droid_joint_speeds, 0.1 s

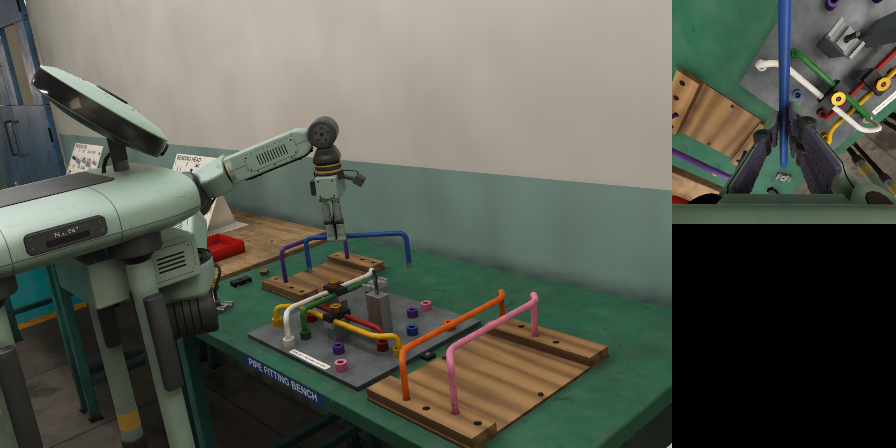R joints -64 114 68 100 62 105 8, 664 58 188, 0 0 -100, -80 -60 0, 11. Torso joints 602. Base. Camera -290 -1213 652, 58 77 -27, 77 -62 -13

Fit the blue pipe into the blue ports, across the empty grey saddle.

[0.15, -0.04, -0.10, 0.16, -0.02, 0.01, 0.32, 1.00, 0.000, 0.000, 0.000, 0.00]
